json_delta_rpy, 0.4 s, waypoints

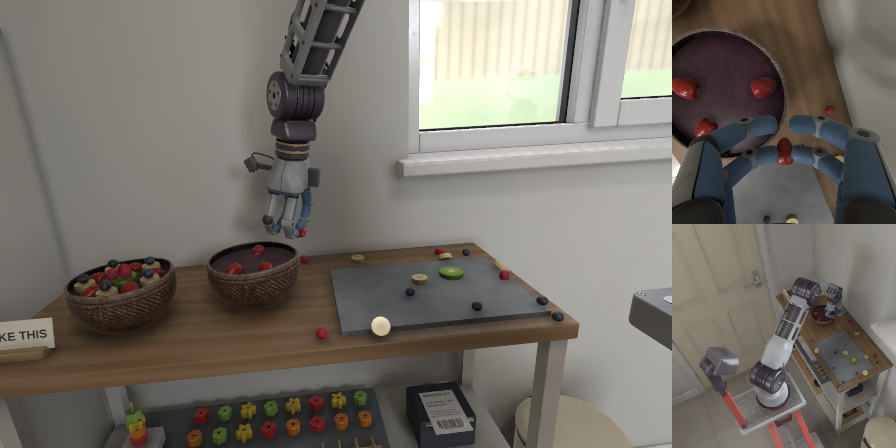R 595 -588 104, 14 -13 -98, -35 -93 8, 11, tips 18 -14 129, 18 13 129, -18 15 130, -18 -14 130. Camera 559 118 329, -8 -95 -29, -99 10 -5

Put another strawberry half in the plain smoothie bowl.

{"arm": {"position": {"x": 91.1, "y": 17.3, "z": 8.3}, "rotation": {"roll": -6.5, "pitch": -7.2, "yaw": -0.1}, "thumb": {"thumb_x": 0.0, "thumb_y": -0.9, "thumb_z": -0.5}, "index": {"index_x": 0.0, "index_y": 0.6, "index_z": -0.8}, "middle": {"middle_x": 0.0, "middle_y": -2.6, "middle_z": -1.6}, "ring": {"ring_x": 0.0, "ring_y": 2.6, "ring_z": -1.4}}}
